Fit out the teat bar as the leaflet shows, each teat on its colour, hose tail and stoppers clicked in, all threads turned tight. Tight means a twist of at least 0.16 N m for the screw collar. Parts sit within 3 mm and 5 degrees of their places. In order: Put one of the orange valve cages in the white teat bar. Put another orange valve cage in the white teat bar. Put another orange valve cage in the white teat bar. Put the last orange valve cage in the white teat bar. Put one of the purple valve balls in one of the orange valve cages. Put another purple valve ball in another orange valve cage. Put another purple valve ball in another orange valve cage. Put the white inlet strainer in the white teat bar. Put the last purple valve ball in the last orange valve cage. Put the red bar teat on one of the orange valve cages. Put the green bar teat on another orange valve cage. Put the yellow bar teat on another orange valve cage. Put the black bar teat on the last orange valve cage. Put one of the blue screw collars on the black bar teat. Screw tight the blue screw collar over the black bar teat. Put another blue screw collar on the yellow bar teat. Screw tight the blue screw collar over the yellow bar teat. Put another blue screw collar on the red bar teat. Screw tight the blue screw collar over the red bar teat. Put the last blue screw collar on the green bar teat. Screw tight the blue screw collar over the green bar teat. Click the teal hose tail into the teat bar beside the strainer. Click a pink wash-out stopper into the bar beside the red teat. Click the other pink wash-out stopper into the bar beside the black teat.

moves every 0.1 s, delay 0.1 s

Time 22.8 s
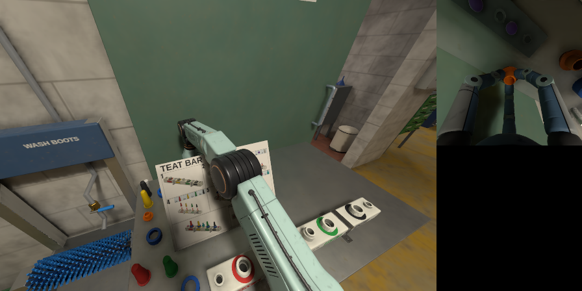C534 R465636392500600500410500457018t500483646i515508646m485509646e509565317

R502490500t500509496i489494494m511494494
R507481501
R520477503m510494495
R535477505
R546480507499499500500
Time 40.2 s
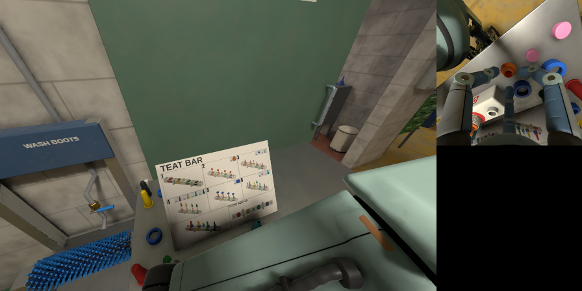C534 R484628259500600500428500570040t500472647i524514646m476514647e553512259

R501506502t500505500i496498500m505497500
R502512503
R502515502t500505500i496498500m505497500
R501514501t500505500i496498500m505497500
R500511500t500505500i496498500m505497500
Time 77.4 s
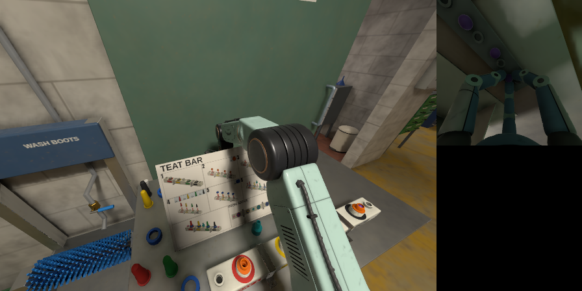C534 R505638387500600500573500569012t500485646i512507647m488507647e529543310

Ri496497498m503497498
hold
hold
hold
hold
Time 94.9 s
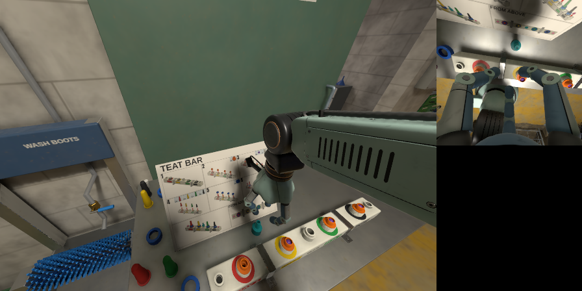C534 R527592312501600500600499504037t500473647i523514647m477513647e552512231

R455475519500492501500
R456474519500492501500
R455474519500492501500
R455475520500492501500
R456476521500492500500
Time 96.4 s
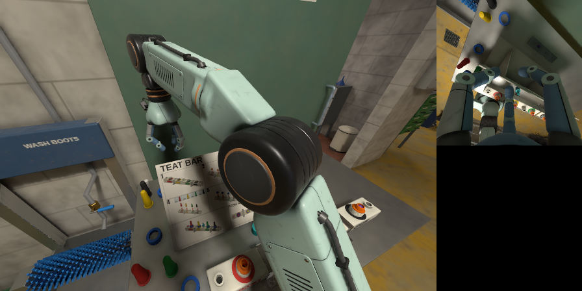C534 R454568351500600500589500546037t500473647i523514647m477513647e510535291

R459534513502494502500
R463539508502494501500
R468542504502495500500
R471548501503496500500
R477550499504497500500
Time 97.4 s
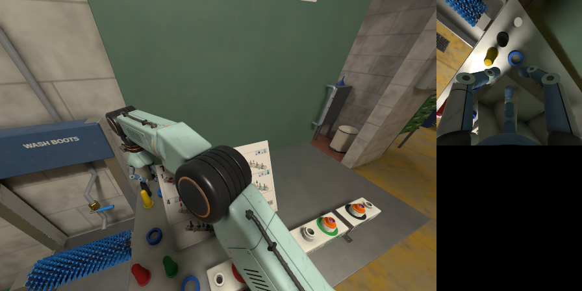C534 R429610354500600507582496557037t500473647i523514647m477513647e497547294

R500505500
hold
hold
hold
B501502500
B505509500
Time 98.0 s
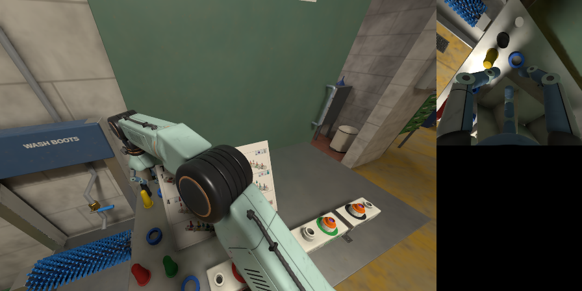C534 R429611354499600507582497557037t500473647i523514647m477513647e497547294

B509517500
B512523500
B512524500
B510519500
B505510500
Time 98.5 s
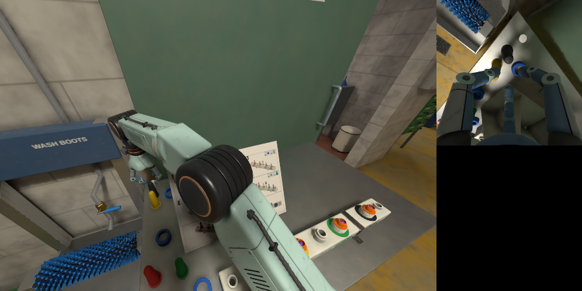C534 R429611354500600507582496557037t500473647i523514647m477513647e498547294

hold
hold
hold
hold
hold
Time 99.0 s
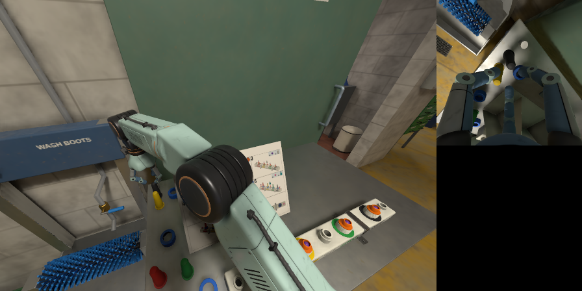C534 R429611354499600507582496557037t500473647i523514647m477513647e497547294

hold
R499494504501498500500
R497489509501496500500
R493494519503493500500
R490504527505491500500
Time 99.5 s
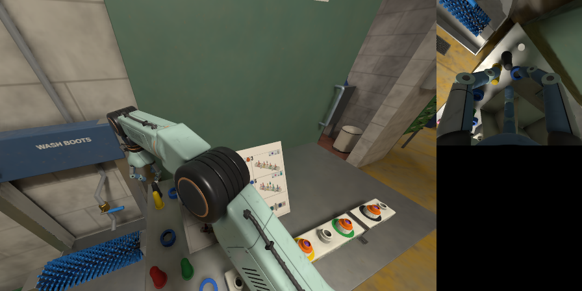C534 R428608358499600509578495562037t500473647i523514647m477513647e495551297

R490518527506490499500
R492528522506490499500
R495530514506491499500
R498527507506493499500
R499519502504495499500
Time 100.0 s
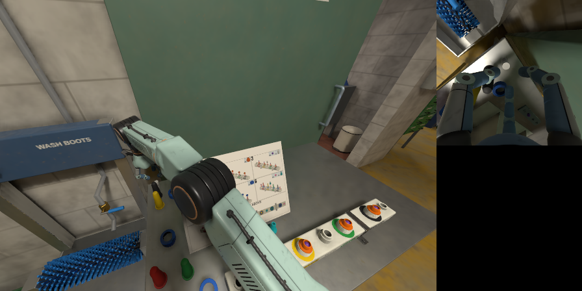C534 R424622368498598520566486574037t500473647i523514647m477513647e492558300

R499513500502497500500
R500507500
R500502500500499500500
hold
hold
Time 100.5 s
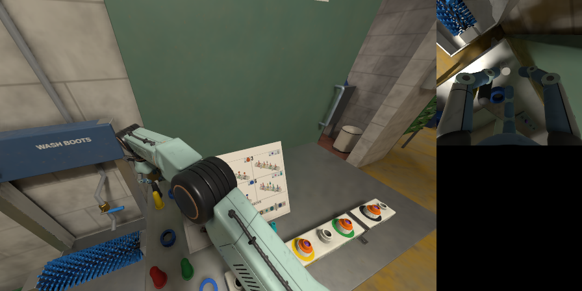C534 R424625368498598521564485575037t500473647i523514647m477513647e492558299

R499505499t500505500i494497500m504497500
R498511499
R499514499t500505500i494497499m505497500
R500514500t500505500i494496499m505498500
R500511500t500505500i495497500m505498500
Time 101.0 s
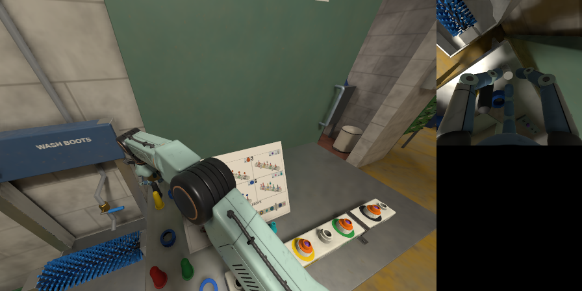C534 R424630368498598521564485575024t500480647i517510647m482510647e491559300

R500507500t500505500i496497500m505497500
R500503500t500505500i496497500m505497500
Rt500505500i499499500m505497500
Rt500503498i495497497m504498497
Rt500506497i491495495m508495495
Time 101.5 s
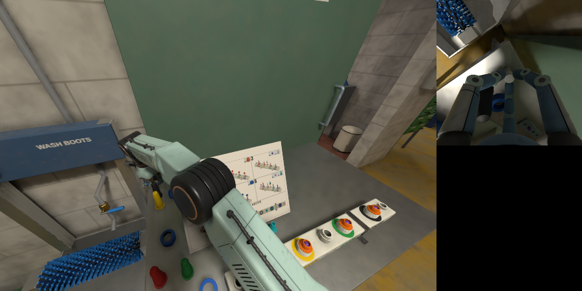C534 R423632368498598521564485575016t500485647i514508647m487508648e491559300

R500499500t500508495i487493493m511493493
R501490500i488494494
R503478499501501501500i489494494
R509466498500503501500
R516458497499505501500
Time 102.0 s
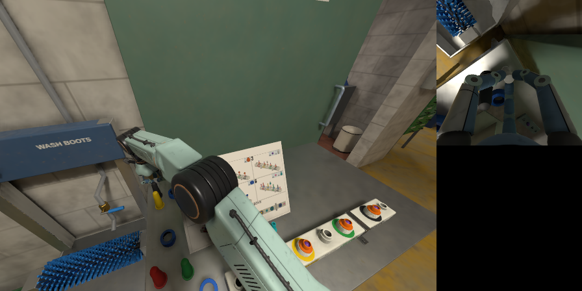C534 R425623368498598521566486574014t500485646i512507646m487508646e493555299

R524454496496508500500
R530454494493510499500
R534457494492511499500
R536458493491512500500
R536460493491512500500
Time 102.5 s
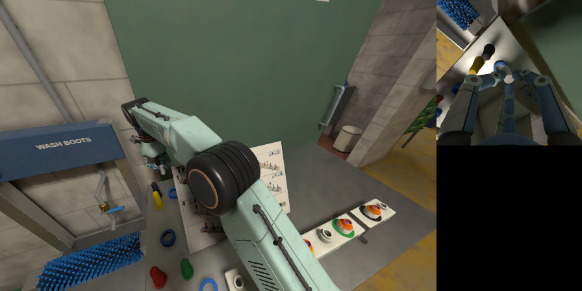C534 R441599364500599510578494562014t500485646i512507646m487508646e503544297

R537460492492513501500
R537460491494513501500
R538459490495513500500
R537460488497514500500
R536461487499514500500
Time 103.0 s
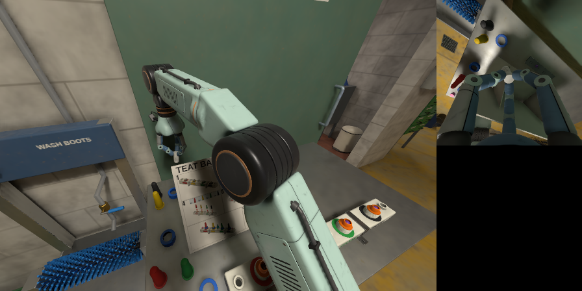C534 R464575358499600500592500539014t500485646i512507646m487508646e515534293

R537461485500515500500
R537464482500516499500
R539470478499517499500
R541478475499518500500
R544490472500518500500
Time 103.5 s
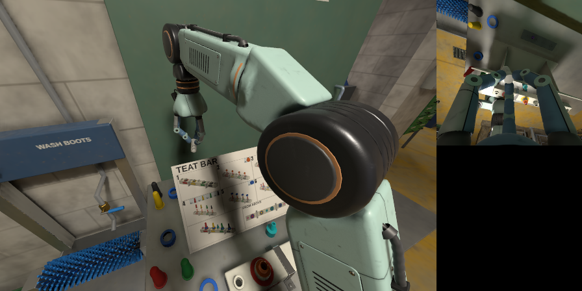C534 R483560349499600500599501511014t500485646i512507646m487508646e530521279

R544502470500517499500
R543513469500515499500
R542519470500514499500
R541523471499514500500
R539525472499513500500
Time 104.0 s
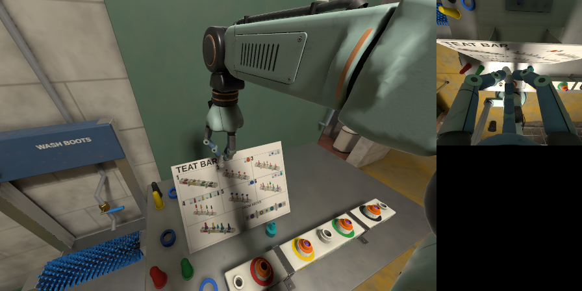C534 R508568331499600500598501480014t500485646i512507646m487508646e546512255

R539527472500513499500
R538527471500513499500
R538526471500512499500
R539526470500513499500
R539526470500514499500
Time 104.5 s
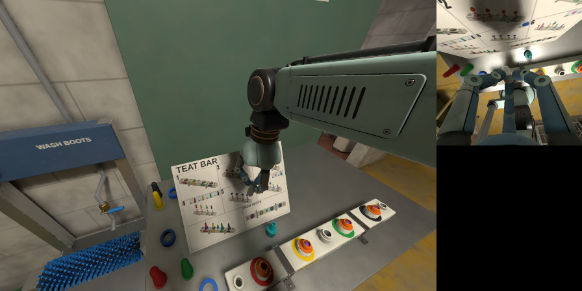C534 R530583315500600500590501456014t500485646i512507646m487508646e550511233

R539526471499514500500
R537527472499513500500
R536529473500512499500
R530529478500510499500
R522527484500507499500
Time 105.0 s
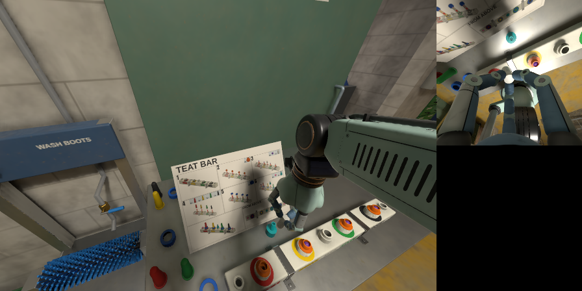C534 R547597303499600500579501439014t500485646i512507646m487508646e540515218

R513522491500504499500
R505515496500502499500
R502507499
hold
R500500500
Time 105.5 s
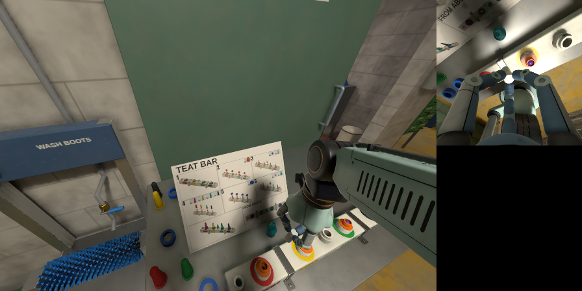C534 R550604300500600500576500435014t500485646i512507646m487508646e538515218

hold
hold
B499496500
Ri490493494m512495494 B498490500
B497483500
B496477500
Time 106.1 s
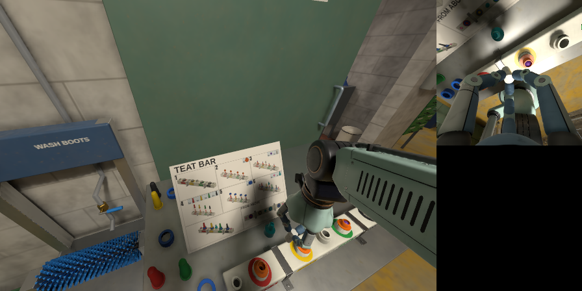C534 R550604300500600500576500436014t500485646i513507646m487508646e538515218

B496472500
B495468500
B494466500
B494466500
B495468500
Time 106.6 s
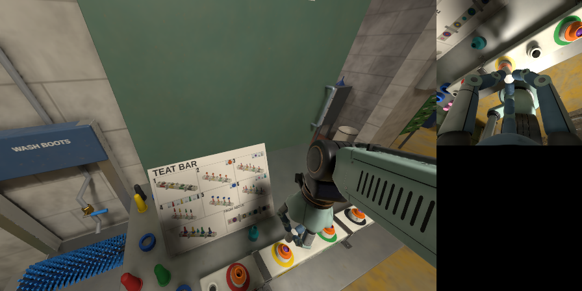C534 R550604300500600500576500436014t500485646i513507646m487508646e536515217

Ri489494494m510494494 B495471500
B496475500
B497480500
B498486500
B498492500
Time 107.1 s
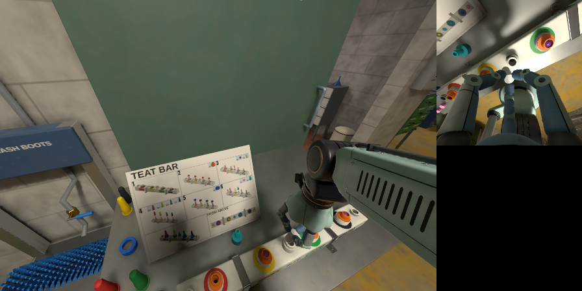C534 R550604300500600500576500436014t500485646i513507646m487508646e537515218

hold
hold
hold
hold
hold
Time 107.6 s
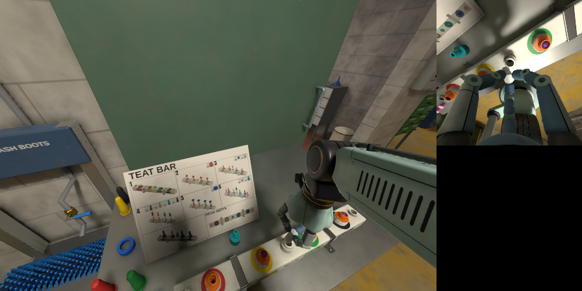C534 R550604300500600500576500436014t500485646i513507646m487508646e538515218

R500502500500500498500
R499504500500500495500
R499505501501500492500i488495494m510493495
R499505501501500490500
R499505501501500490500
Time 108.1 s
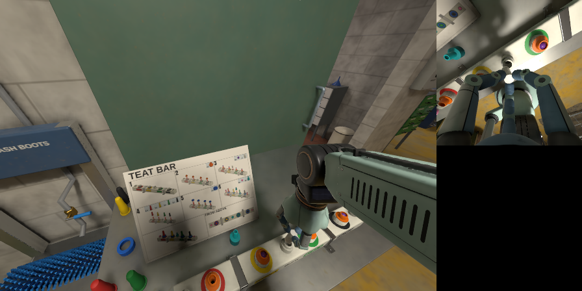C534 R550606300511599501576492436014t500485646i512507646m487508646e544514218

R499505501501500492500
R500504501501500494500
R500503500
R500502500500500498500
hold
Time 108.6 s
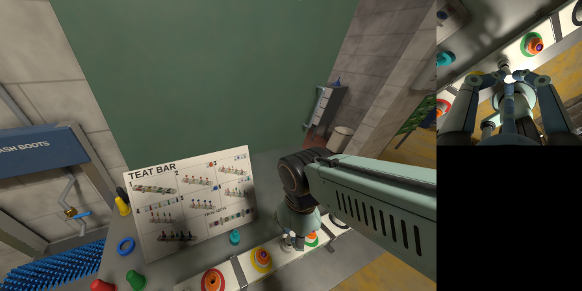C534 R550608301521598502575486435014t500485646i512508646m486507646e550514219

R500500500500500500500
hold
hold
R500504500
R500508499
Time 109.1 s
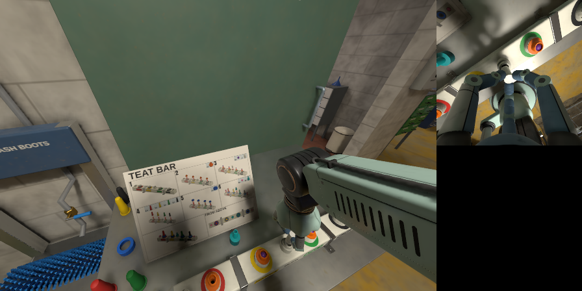C534 R550609301521598502575486435014t500485646i512508646m486507646e550514220

R500512499i490493494m511495494
R500514500
R500514500
R500513500
R500510500
